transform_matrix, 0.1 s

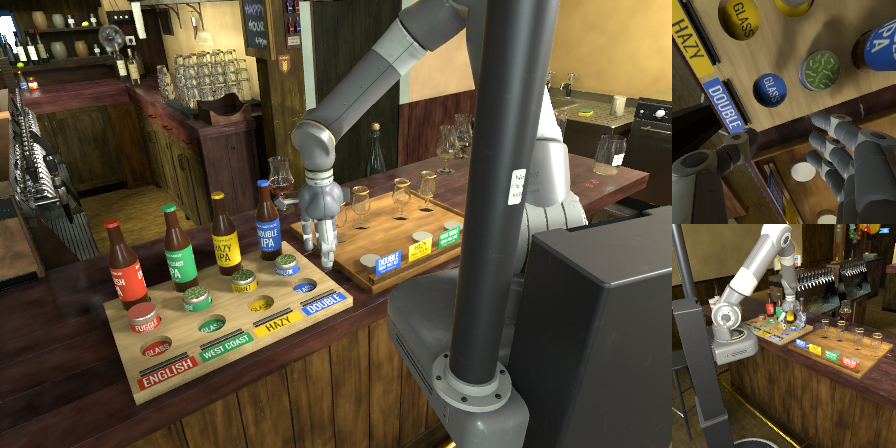R 486 188 98, 1 0 -100, 99 -12 1, 68, tips 0 -47 175, 30 45 178, 0 45 178, -30 45 178. Base. Camera -376 403 622, 85 -25 -46, -29 -95 -4
matrix: 0.119 0.993 0.008 0.486 0.993 -0.119 -0.004 0.188 -0.003 0.008 -1.000 0.098; gripper: 0.068; thumb: 0.000 -0.047 0.175; index: 0.030 0.045 0.178; middle: 0.000 0.045 0.178; ring: -0.030 0.045 0.178
base: 0.000 0.000 0.000

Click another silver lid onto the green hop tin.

matrix: 0.273 0.962 0.007 0.496 0.962 -0.273 -0.005 0.148 -0.003 0.008 -1.000 0.096; gripper: 0.067; thumb: 0.000 -0.046 0.175; middle: 0.000 0.044 0.178
